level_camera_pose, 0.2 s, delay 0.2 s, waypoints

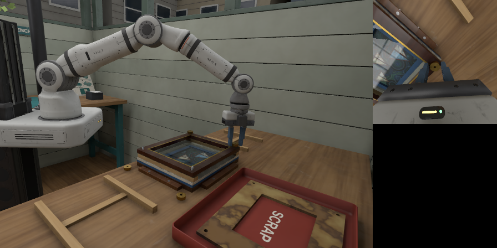R 203 270 775, 0 100 0, 99 0 15, 31. Base. Camera 351, 1 26 97, 100 -5 0
R551567444500600500599500515031 B500500500

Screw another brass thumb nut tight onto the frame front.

R551567444500600500589500547022
